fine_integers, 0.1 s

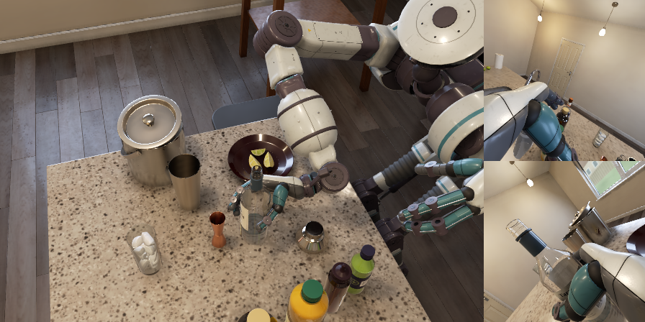R 768 215 127, 81 52 -28, 55 -84 1, 65, tips 21 13 153, 30 105 155, 6 93 155. L 521 457 448, 64 -50 -58, -68 -72 -12, 119, tips 21 13 152, 30 -130 154, 6 -130 154. Camera 975 824 1107, -19 -62 -76, -96 29 1
76790,21533,12686,-21819,-6541,-16378,6475,2138,1349,15329,3011,10456,15491,618,9273,15451,52069,45740,44836,23891,-10386,12938,11900,2138,1349,15194,2995,-12955,15362,578,-13006,15449

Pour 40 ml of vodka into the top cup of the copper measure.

76841,21499,12680,-21813,-6544,-16371,6208,2148,1223,15329,3005,10131,15490,618,8773,15451,52071,45724,44838,23892,-10388,12936,11900,2137,1349,15194,2995,-12955,15362,578,-13005,15449
